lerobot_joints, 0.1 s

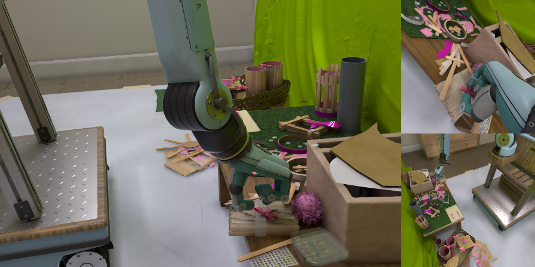R joints 61 75 0 92 -94 -34 22, 636 -492 27, -3 -1 -100, 97 26 -3, 7, tips 18 31 106, 18 63 107, 6 44 74, -10 40 66, -21 39 60. Torso joints 323. Camera 429 -1150 458, 16 91 -39, 98 -20 -5
{"j1.pos": 61.2, "j2.pos": 75.0, "j3.pos": -0.2, "j4.pos": 92.4, "j5.pos": -94.3, "j6.pos": -34.4, "j7.pos": 22.0, "grip.pos": 8, "thumb_x.pos": 17.6, "thumb_y.pos": 31.2, "thumb_z.pos": 106.4, "index_x.pos": 18.1, "index_y.pos": 63.2, "index_z.pos": 107.5, "middle_x.pos": 6.1, "middle_y.pos": 43.9, "middle_z.pos": 74.0, "ring_x.pos": -10.1, "ring_y.pos": 40.4, "ring_z.pos": 66.1, "little_x.pos": -21.1, "little_y.pos": 38.8, "little_z.pos": 59.7, "t1.pos": 323.2}

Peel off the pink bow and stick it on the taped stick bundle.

{"j1.pos": 60.8, "j2.pos": 75.1, "j3.pos": -1.1, "j4.pos": 91.6, "j5.pos": -95.6, "j6.pos": -34.7, "j7.pos": 23.5, "grip.pos": 8, "thumb_x.pos": 17.7, "thumb_y.pos": 31.1, "thumb_z.pos": 106.5, "index_x.pos": 18.1, "index_y.pos": 63.3, "index_z.pos": 107.9, "middle_x.pos": 5.9, "middle_y.pos": 43.5, "middle_z.pos": 73.6, "ring_x.pos": -10.2, "ring_y.pos": 40.5, "ring_z.pos": 65.7, "little_x.pos": -20.7, "little_y.pos": 38.7, "little_z.pos": 59.6, "t1.pos": 323.2}
